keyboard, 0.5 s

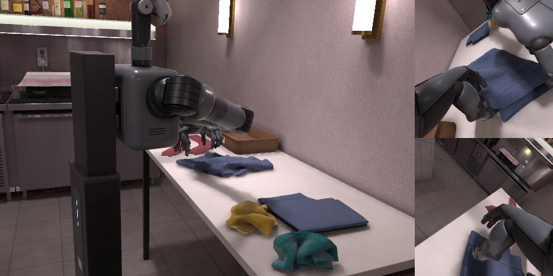R -95 494 1655, -1 100 -1, -58 0 81, 61, tips 17 9 123, 27 87 125, 6 87 125, -16 87 121. L 27 485 1761, 0 100 0, -67 0 75, 52, tips 17 -14 123, 27 -82 125, 6 -84 124, -16 -82 121. Base. Camera 1367, 1 25 97, 100 -4 0

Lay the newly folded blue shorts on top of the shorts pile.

R> d4 f30 w8 i1 q5 j1 x1 thumb 0 -3 0 index 0 -2 0 middle 0 -3 0 L> a10 f36 s3 q2 x4 index 0 3 0 middle 0 4 0 ring 0 2 0
